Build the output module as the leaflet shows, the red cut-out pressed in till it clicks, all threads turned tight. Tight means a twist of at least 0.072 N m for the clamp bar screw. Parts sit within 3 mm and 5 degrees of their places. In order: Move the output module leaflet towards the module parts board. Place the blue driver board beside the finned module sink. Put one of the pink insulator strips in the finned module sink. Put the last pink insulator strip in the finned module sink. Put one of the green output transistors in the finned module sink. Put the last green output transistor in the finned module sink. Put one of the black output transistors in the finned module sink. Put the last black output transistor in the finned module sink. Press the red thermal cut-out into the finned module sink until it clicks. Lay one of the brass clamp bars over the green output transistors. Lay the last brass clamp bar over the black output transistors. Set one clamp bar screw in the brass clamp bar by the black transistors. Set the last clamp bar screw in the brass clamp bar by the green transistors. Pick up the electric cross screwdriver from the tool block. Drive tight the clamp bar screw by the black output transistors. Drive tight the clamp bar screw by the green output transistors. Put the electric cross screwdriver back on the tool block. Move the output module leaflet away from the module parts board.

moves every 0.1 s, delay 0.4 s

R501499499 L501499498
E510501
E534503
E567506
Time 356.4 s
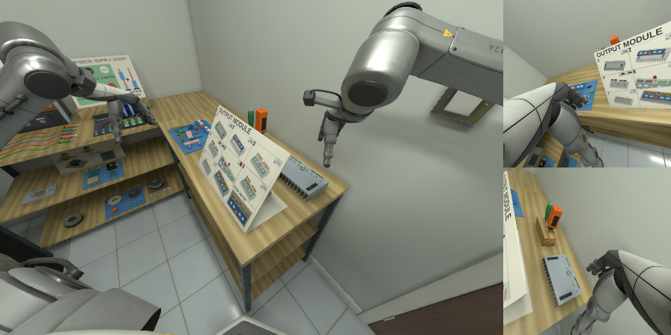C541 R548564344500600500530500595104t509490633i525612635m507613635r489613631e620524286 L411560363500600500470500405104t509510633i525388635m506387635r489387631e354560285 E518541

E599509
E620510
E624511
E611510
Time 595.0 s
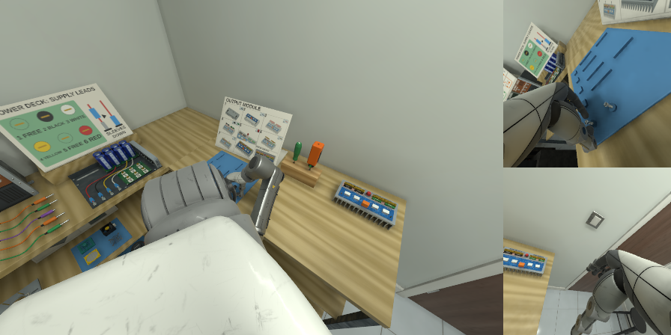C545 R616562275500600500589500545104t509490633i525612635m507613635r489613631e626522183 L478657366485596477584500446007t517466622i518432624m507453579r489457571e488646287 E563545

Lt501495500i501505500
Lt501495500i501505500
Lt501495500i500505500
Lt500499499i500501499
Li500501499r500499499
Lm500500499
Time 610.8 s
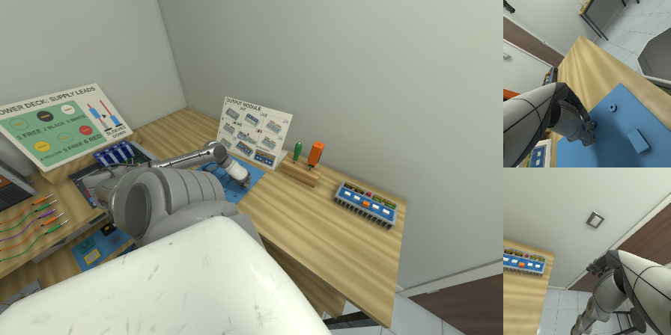C545 R616562275500600500589500545104t509490633i525612635m507613635r489613631e626522183 L487657377515596523416500555000t518458622i519441624m507453578r489456570e397593324 E563545

L500484499500499500500
L503477498500496500500
L504476498500494500500
L503486498
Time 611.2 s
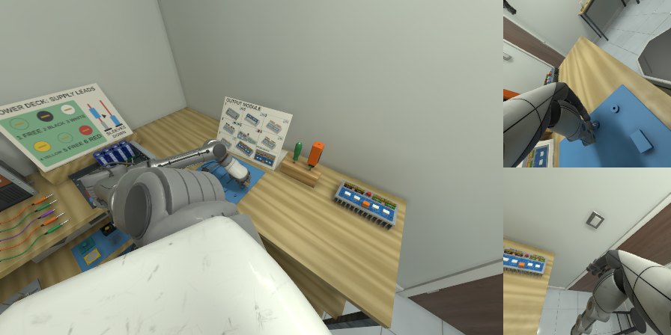C545 R616562275500600500589500545104t509490633i525612635m507613635r489613631e626522183 L487655377515596523416500555000t518457622i519442624m507453578r489456570e397592324 E563545

hold
hold
L497502497500502500500
L494504495500503500500t500502500i500498500m499500501
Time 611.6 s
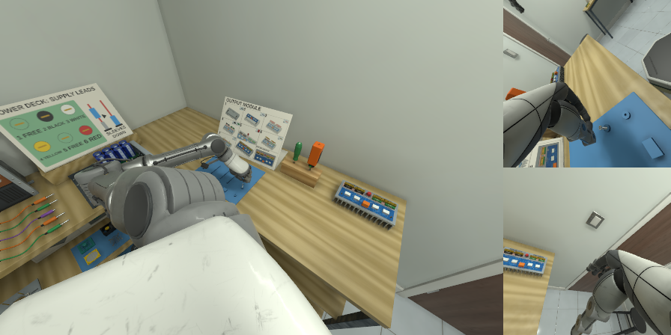C545 R616562275500600500589500545104t509490633i525612635m507613635r489613631e626522183 L488646377514596524413500550000t518457622i519442624m507453578r489456570e395589324 E563545

L493505495500504500500t499506500i499493500m499500502r500500501
L493505495500504500500t499508500i499492500r500500502
Li499494500
hold
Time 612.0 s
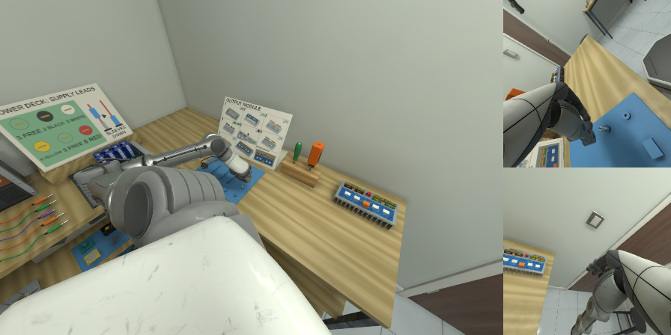C545 R616562275500600500589500545104t509490633i525612635m507613635r489613631e626522183 L487647377514596524414500551000t518457622i519442624m507453578r489456570e395588324 E563545

hold
hold
hold
hold
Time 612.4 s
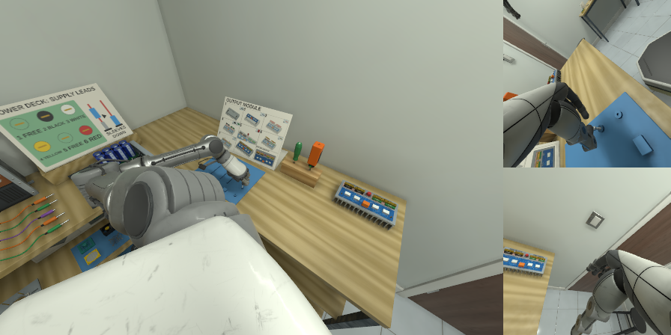C545 R616562275500600500589500545104t509490633i525612635m507613635r489613631e626522183 L485649375515596523416500555006t517465622i518433624m506453580r489456571e394588323 E563545

hold
L502502502496500504500
L505505505491500507500
L506507507489500509500
L505509506489500510500
L503510503491500508500
L501511501494499505500
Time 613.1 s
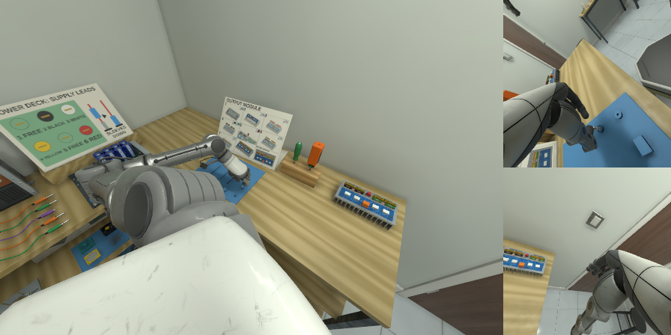C545 R616562275500600500589500545104t509490633i525612635m507613635r489613631e626522183 L486650376511598519416499555006t517466622i518433624m506453580r489456572e395588325 E563545

L499510500
L499507499
L499504498
hold
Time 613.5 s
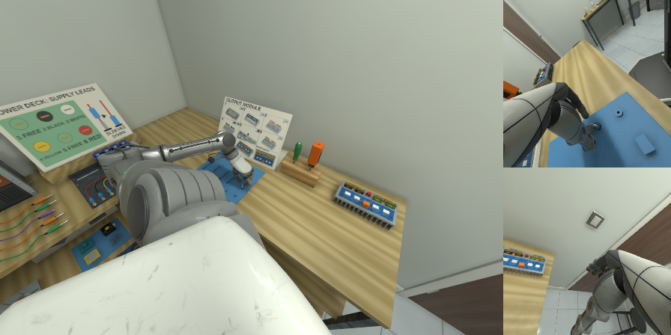C545 R616562274500600500589500545104t509490633i525612635m507613635r489613631e626522182 L487654378499600504417497555006t517466622i518433624m506453580r489456572e403586337 E563545

L500499499
hold
Lt500499500i500502500
Lt501496500i501505500
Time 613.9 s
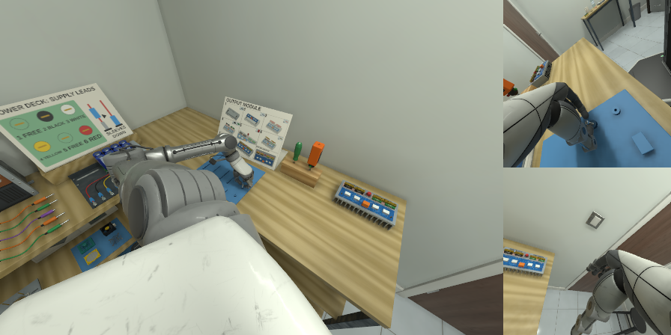C545 R616562274500600500589500545104t509490633i525612635m507613635r489613631e626522183 L487658378498600503416497555006t517466622i518433624m506453580r489456572e404587338 E563545

hold
Lt501496500i501505500
Lt501496500i500505500
Lt501496500i500503500
Lt500500499i500501499r500500499
